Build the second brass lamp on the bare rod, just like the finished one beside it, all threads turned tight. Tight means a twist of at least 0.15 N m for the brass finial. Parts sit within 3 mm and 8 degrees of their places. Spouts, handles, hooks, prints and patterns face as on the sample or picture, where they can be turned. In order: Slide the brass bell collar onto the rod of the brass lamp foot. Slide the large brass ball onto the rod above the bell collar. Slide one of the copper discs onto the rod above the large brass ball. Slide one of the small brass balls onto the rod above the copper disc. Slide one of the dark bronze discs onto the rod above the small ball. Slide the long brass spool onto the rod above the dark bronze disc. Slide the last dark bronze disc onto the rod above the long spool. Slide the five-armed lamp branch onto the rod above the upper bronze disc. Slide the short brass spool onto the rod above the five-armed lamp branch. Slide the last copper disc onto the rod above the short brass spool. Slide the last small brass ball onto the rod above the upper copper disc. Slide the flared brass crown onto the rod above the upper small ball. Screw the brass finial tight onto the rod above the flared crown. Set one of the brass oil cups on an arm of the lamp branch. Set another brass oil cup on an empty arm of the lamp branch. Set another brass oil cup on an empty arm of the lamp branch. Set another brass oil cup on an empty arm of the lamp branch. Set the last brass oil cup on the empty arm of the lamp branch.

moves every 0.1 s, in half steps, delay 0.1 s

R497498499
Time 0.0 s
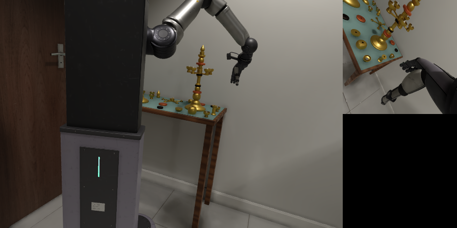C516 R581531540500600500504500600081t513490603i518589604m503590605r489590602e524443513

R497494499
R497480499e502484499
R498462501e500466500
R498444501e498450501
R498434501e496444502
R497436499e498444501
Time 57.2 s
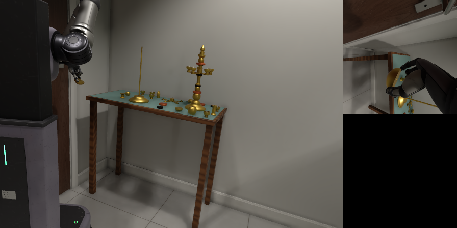C516 R369552584542591506486500599034t513508604i513571606m505538553r492536547e400457537

R498438498e500440500
R500440498e500442500
R500438498e502440498
R500440498e500442498
R498440498e500442498
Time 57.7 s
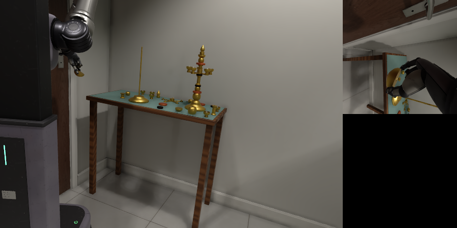C516 R369540584542591506486500599034t513508604i513571606m505538553r492536547e400445537

R498440498e500444500
R498440498e500444500
R500440498e500442500
R500440498e500442500
R500442498e498444500
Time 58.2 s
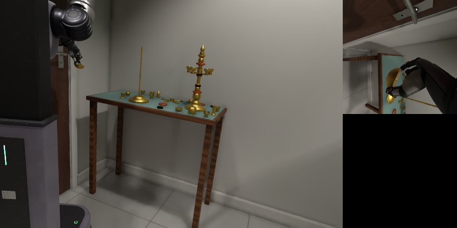C516 R369529584542591506486500599034t513508604i513571606m505538553r492536547e400434537

R498448498e496448503
R498456498e495454505
R498466498e497466505
R498476498e498478502
Re500488500
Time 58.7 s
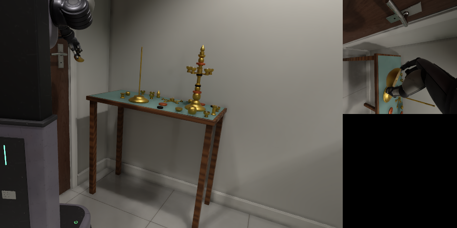C516 R369520584542591506486500599034t513508604i513571606m505538553r492536547e400424538

hold
hold
hold
B501500499
B508501490
R500496498 B520502476
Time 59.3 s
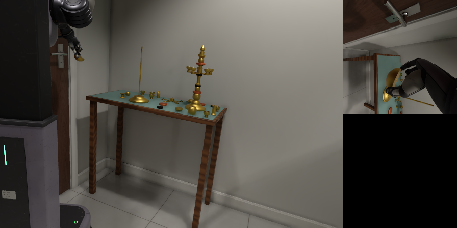C516 R369519584542591506486500599034t513508604i514571606m505538553r492536547e400422538

B534503460
B545504447
B554505438
B558505432
B559504430
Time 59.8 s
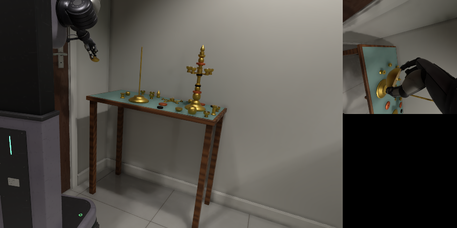C516 R388520604542591498504500600034t513508604i513571606m505538553r492536547e408422551

B556504433
B551504440
B542503450
B531502463
B518502478
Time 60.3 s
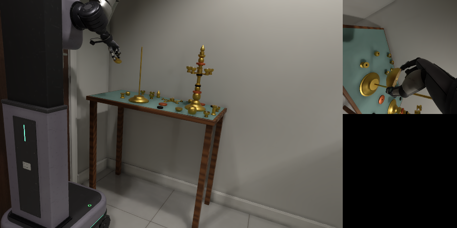C516 R416520624541591489527500596034t513508604i513571606m505538553r492536547e424422567

hold
hold
hold
hold
hold
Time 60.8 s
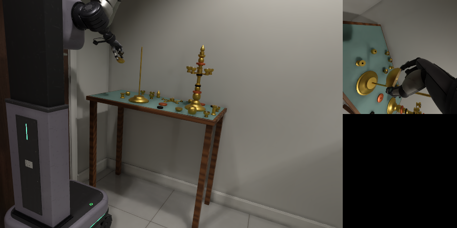C516 R419519624541591488529500596034t513508604i513571606m505538553r492536547e427422569

hold
hold
hold
hold
hold
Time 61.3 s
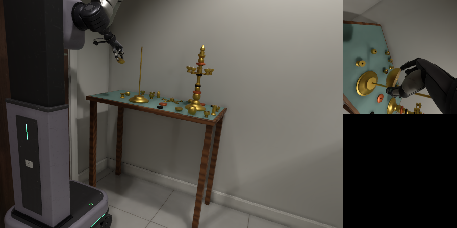C516 R419520624541591488529500596034t513508604i513571606m505538553r492536547e427422569

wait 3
R496498501501502504500
R494498502504506509500t499520497
R489502505506510515500
R485504506509516523500
R480510509511520529500
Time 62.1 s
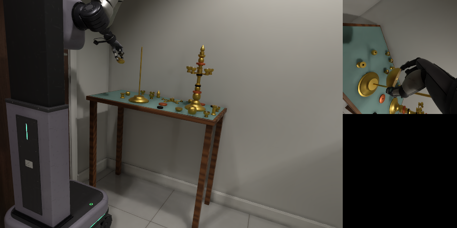C516 R418520625537592488531500595034t513508604i513571606m505538553r492536547e428423569

R478514513514524534500
R476520514516524537500
R475524517519526538500
R475528517522526538500
R475532517523526537500
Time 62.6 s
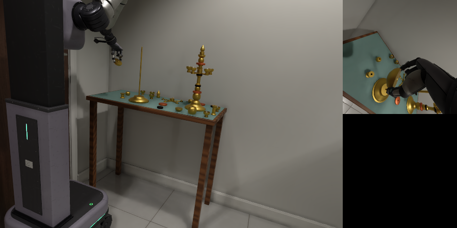C516 R413524628513599493545500589034t512508604i513571606m505538553r492536547e433426571

R475538517523526537500t502520497
R475542517524526534500
R477544519526526533500
R477546519528528534500
R477548519528528534500
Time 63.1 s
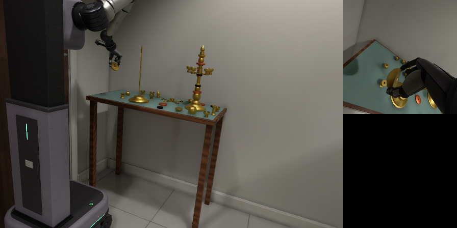C516 R408532632489599509561500579034t512508604i513571606m505538553r492536547e438434575

R475552517530528533500
R477554516532526532500
R477556516533526530500
R479558515534526528500
R479558515534526528500
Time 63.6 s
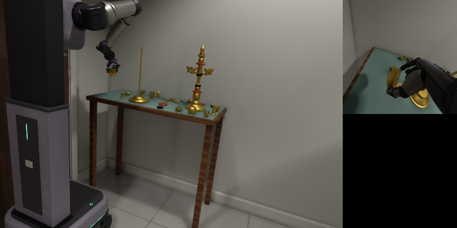C516 R403543637471590533575500566034t512508604i513571606m505538553r492536547e443450581

R480560514535526527500t503520498
R482560513537526525500
R482562510538526523500
R482562510539528521500
R484562509538526520500
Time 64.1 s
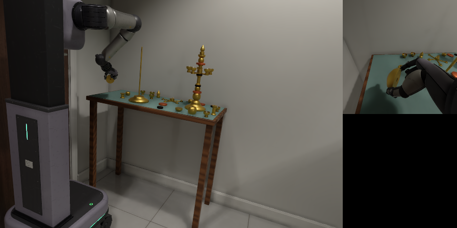C516 R400555641465573559586500552034t512508604i513571605m505538553r492536547e442471586

R486560507537526518500
R488554504536524517500
R490550502534522513500
R490544500531520510500
R492538498528518509500
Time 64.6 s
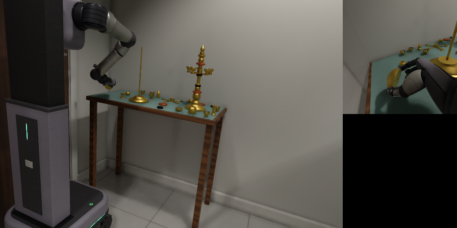C516 R397566644470551580593500536034t512508604i513571605m505538553r492536547e435491586

R493532497525516507500
R496528498521512505500
R496518498515508504500
hold
Rt504521497
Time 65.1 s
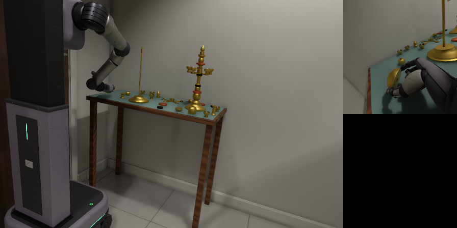C516 R396573644476536590597500526034t512508604i513571605m505538553r492536547e429503584

R499498498
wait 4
R499496498
hold
hold
R498502497503502501500
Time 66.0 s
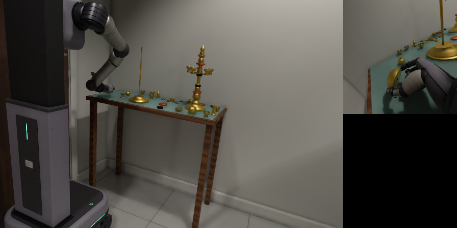C516 R396573644477535591597500525034t512508604i513571605m505538553r492536547e428504584

R498508497507504503500
R498514497508506502500
R499518498
R499520498
R499520498
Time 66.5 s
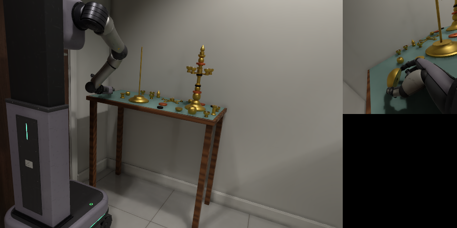C516 R396576644479531593597500522034t512508604i513571605m505538553r492536547e426507583

R498514497497500499500
R499508496
R499504496494500499500
R499502496494500499500
R499500496493500497500
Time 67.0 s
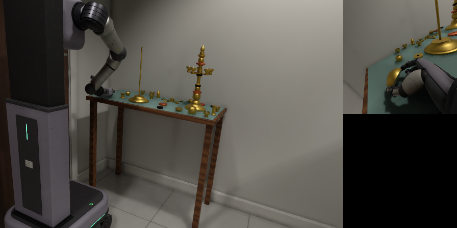C516 R397578643479533592598500522034t514508604i513571605m505538553r492536547e425509582

R498500497493500497500
R499500498493500497500
R499500498494500499500
R499502498494500499500t500520498
R499502498494500499500
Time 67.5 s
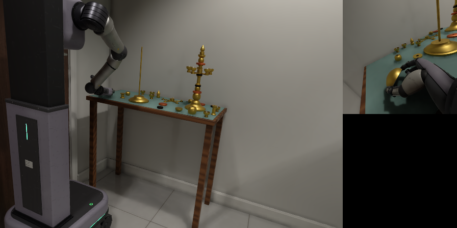C516 R397579643480537591598500522034t515508604i513571605m505538553r492536547e426508582

R499502498494500499500
R499502498494500499500t499515499i501485499
R499502498494500499500t500505500i500495500
Rt500499500i500501500
Rt500498500i500502500
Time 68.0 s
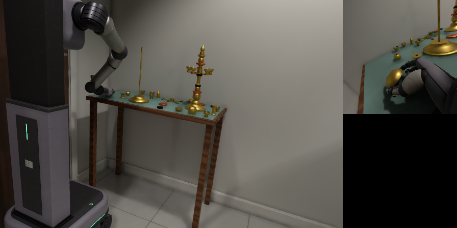C516 R397579642480540589598500522035t515507605i513572605m505538553r492536547e426507582

Rt501497500i501503500
Rt500493500i500506500m500499502r500499502
Rt499490500i500509500m500500505r500498505
Rm500500505r500498505
Rt499496500m500500505r500499505
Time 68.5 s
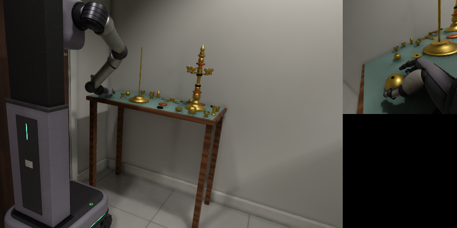C516 R397579642480541589598500522048t514499605i513581606m505537556r492535550e426507583

Rt499499500m500500504r500500504
Rm500499504r500500503
Rr500500502
hold
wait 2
R500498490
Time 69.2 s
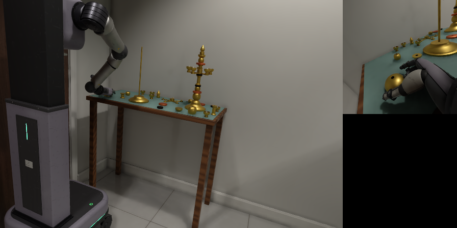C516 R397579642480541589598500522051t513496605i513582605m505536562r492534555e426507583

R502498482
R506498474
R507498471
R507498468
R506496469
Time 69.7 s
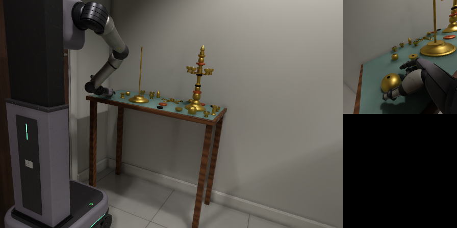C516 R398579638480541589598500522051t513496605i513582605m505536562r492534555e428507582

R505486472497500499500
R506474477493500497500e528480502
R504464481491500497500
R503464483489500498500
R501472487492500498500
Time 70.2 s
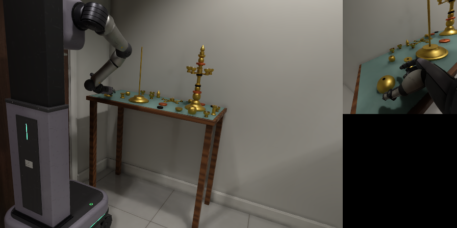C516 R399576633480544587598500522051t513496605i513582605m505536562r492534555e432505582

hold
hold
hold
hold
R504474492493494497500
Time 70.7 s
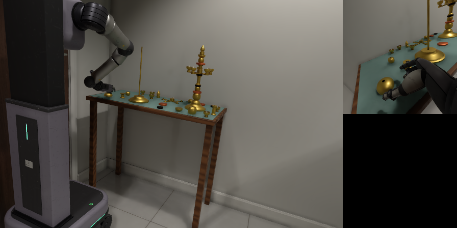C516 R399573632480547586598500522051t513496605i513582605m505536562r492534555e434502583

R510448483485490496500
R514418481475484493500
R515402487466480490500
R507396507462476487500
R499402530458476485500
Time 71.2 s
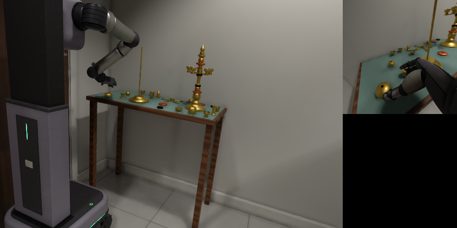C516 R401561629475559577595500531051t513496605i513582605m505536562r492534555e441490584

R489418554459476482500
R479438571457478481500
R473468580457478481500
R467498579459478480500
R467532569459478480500
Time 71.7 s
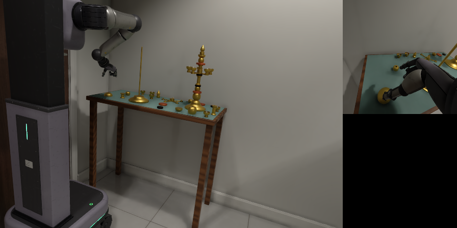C516 R399549640474582552589499545051t513496605i513582605m505536562r492534555e443468585

R468558556461476479500
R476580536461476476500
R484594519463476475500
R493596500467478474500e455562512
R501592487471480476500e461560507
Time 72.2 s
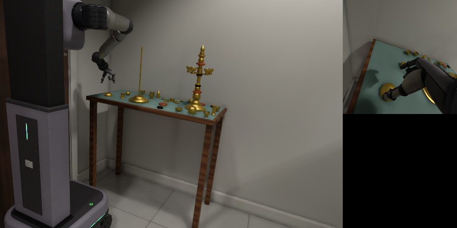C516 R394563649483596524581500559051t513496605i513582605m505536562r492534555e431472591

R506578481477484482500
R507562483484488487500
R505540487490492492500
hold
hold
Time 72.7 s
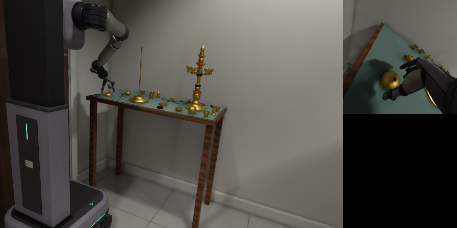C516 R396577645492599509575500566051t513496605i513582605m505536562r492534555e425482591

hold
hold
R499510498t500503500i500496500
R500518500t500504500i500495500
R500526500
R500526500t500506500i500493500
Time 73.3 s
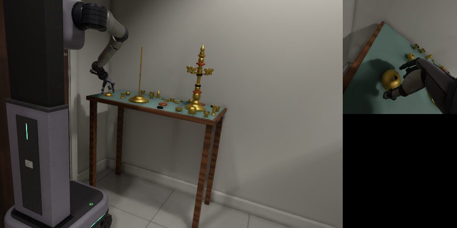C516 R396579645492599509574500567046t513499605i513579606m505536562r492534555e425483591

R500524500t500510500i500489500
R499520498t500510500i500489500
Rt500509500i500502500
R498510497t500501500i500498500
Rt500506500i500491500m500500498r500500499
